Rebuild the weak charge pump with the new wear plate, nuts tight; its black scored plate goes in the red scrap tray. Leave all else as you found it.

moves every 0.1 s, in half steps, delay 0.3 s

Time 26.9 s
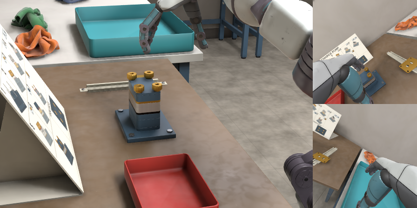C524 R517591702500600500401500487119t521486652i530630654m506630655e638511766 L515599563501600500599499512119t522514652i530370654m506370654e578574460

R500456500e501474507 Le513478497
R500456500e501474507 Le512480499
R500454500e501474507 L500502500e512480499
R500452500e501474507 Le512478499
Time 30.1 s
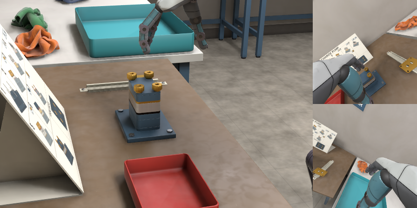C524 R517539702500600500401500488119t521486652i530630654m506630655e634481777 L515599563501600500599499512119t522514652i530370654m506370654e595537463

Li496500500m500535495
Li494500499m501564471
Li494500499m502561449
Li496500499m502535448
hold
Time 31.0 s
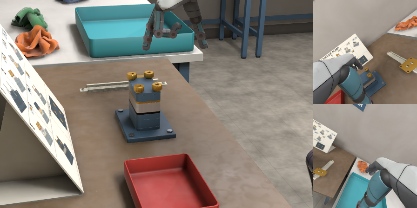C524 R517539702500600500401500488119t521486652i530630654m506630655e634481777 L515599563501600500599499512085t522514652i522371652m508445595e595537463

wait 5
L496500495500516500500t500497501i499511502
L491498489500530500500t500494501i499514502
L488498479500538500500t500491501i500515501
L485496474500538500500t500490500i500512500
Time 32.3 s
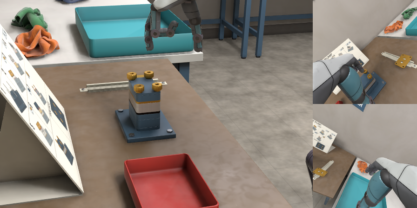C524 R517538702500600500401500488119t521486652i530630654m506630655e634481777 L513598560501600499599499488066t522504653i522389654m509446593e600535458

L473506455501538502500t500489500i501511500
L475510458500538500500t500489500i501511500
L480512468502538499500t500489500i500505500
L482510473502538499500t500490500i500503500
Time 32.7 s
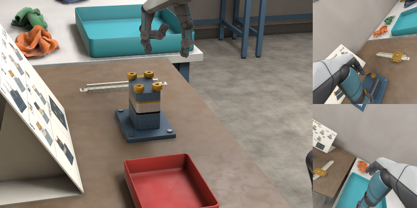C524 R517539702500600500401500488119t521486652i530630654m506630655e634481777 L508598552501600499592499461046t522491653i521403654m509446593e606530454

L488508481501536502500t500490500i500503500e497494502
L491504489501532502500t500498500
L495500494500520500500t502484497i503519496m500500497
L500504497500510497500t500499500i500501500m500499500
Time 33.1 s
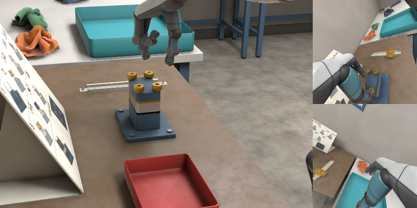C524 R517539702500600500401500488119t521486652i530630654m506630655e634481777 L503601544501600499576499435026t521476653i522412654m509446593e607529454

Lt499498500m500500501
L500500500500502500500t500491498i501505499m500500499
Lt500500501i500497501m500500501
Lt500503501i499496501m500500501
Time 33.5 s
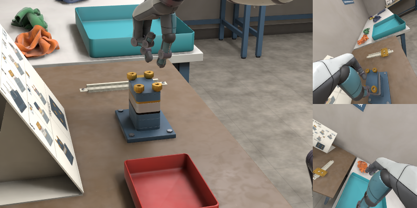C524 R517539702500600500401500488119t521486652i530630654m506630655e634481777 L502601543500600500567499426014t522467652i523420653m509445592e606529454

hold
hold
L500502500500514500500
L500502500500530500500
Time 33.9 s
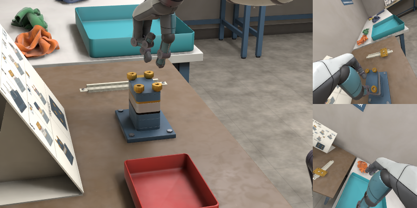C524 R517538702500600500401500488119t521486652i530630654m506630655e634481777 L502601543500600500566500425014t522466653i523417654m509445593e606529454

L500504500500538500500
L500506500500538500500
L502510499500538500500
L502510499502538499500
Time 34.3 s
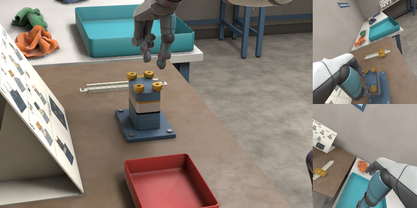C524 R517538702500600500401500488119t521486652i530630654m506630655e634481777 L502601543500600499556500417018t521469653i523415655m509445593e604530455

L502512499500538497500e475512517
L502514499499538498500e472508516
L500512500500538500500e472508519
L500512500500536500500
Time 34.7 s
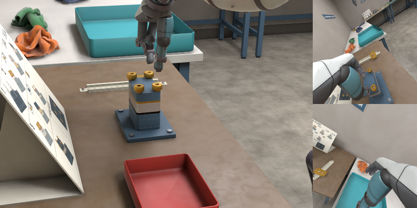C524 R517538702500600500401500488119t521486652i530630654m506630655e634481777 L502603543500600500531500405018t521469653i523415655m509445593e601534458

L502510499499536498500
L503514500499538498500
L503514500499538498500
L500512500499538498500
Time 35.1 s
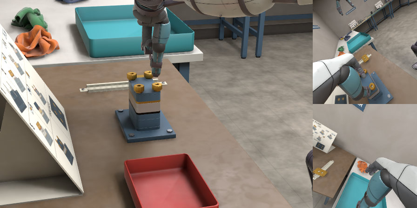C524 R517538702500600500401500488119t521486652i530630654m506630655e634481777 L502605543499600500505500400018t521469653i523415655m509445593e595536462

L502512499499538498500e468502525
L502512499500538500500
L502512499499538498500
L501510502499536498500
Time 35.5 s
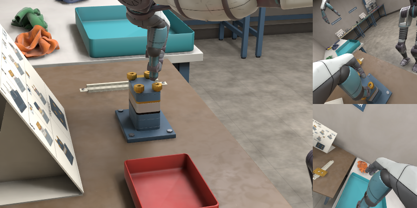C524 R517538702500600500401500488119t521486652i530630654m506630655e634481777 L503608543500600501477501403018t521469653i523415655m509445593e589538467

L501508502497536500500
L500508500497538500500
L500504500499536498500e471494528
L500502500499532498500
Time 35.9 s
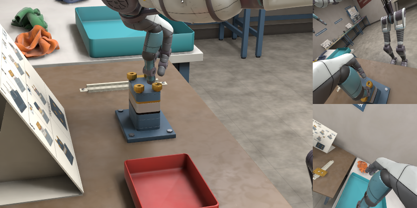C524 R517538702500600500401500488119t521486652i530630654m506630655e634481777 L503610543500600501452501412018t521469653i523415655m509445593e583540472

L500500500497520500500
L501502502497510500500
hold
L500500500500502500500
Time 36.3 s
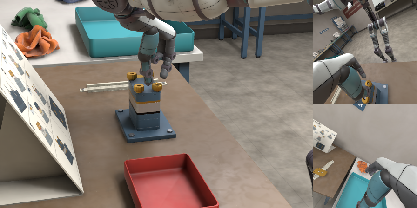C524 R517538702500600500401500488119t521486652i530630654m506630655e634481777 L503611543500600501432501426018t521469653i523415655m509445593e579539477

hold
hold
hold
L500508500
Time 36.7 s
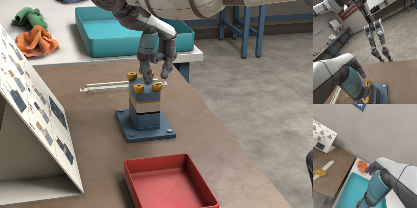C524 R517538702500600500401500488119t521486652i530630654m506630655e634481777 L504611543500600500430500428018t521469653i523415655m509445593e578539477

L501514502t500498500i500502500
L501518502t500494500i501505500
L500516500
L500512500t500495500i501505500
L500508500t500496500i500505500
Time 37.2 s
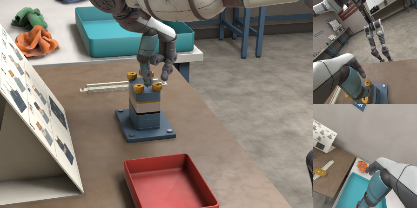C524 R517539702500600500401500488119t521486652i530630654m506630655e634481777 L504613543500600500430500428016t521468653i523416655m509445593e578540478

Lt500501500
L501504502500496500500t500497499
L500502500500482500500t501490497i502508497m500500497
L499502498500462500500t501483495i502513495m500501496e525498473
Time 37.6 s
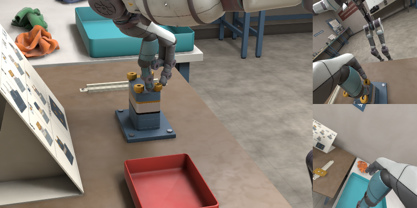C524 R517538702500600500401500488119t521486652i530630654m506630655e634481777 L504615543500600500430500428009t521463654i523422655m509445593e578541478

L499502498500438500500t502482495i502514495m500501496
L499500498501420502500m500500496
L499500498502410503500t503484496m500500496e573496438
L499498498502408503500m500500496
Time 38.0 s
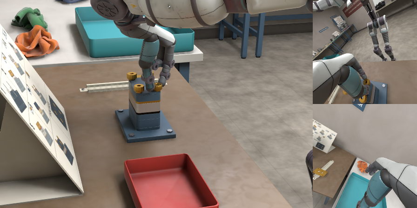C524 R517539702500600500401500488119t521486652i530630654m506630655e634481777 L504616543500600499445500417007t521462653i524423654m509446590e583541473

L499500498502408503500m500500496
L499500498504412502500e566480451
L499500498504422502500m500500496
L499500498502430503500
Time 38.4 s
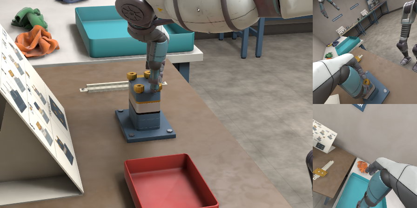C524 R517538702500600500401500488119t521486652i530630654m506630655e634481778 L503616542501600498505498400007t521462653i524423654m509446585e597539462

L500500500500434503500m500499497
L498500501500438503500
L498500501501440502500e527520489
L499500498501440502500t502488497i501510497e528546494
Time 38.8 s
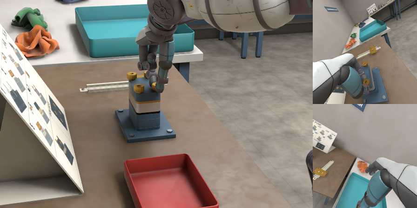C524 R517538702500600500401500488119t521486652i530630654m506630655e634481778 L503616542501600499556499417007t521462653i524423654m509446581e605535455

L499500498500442503500t501496499i501503499
L497500500498450504500t501500500i500499500
L497498500500468503500t501501500
Lt501500500i500499500
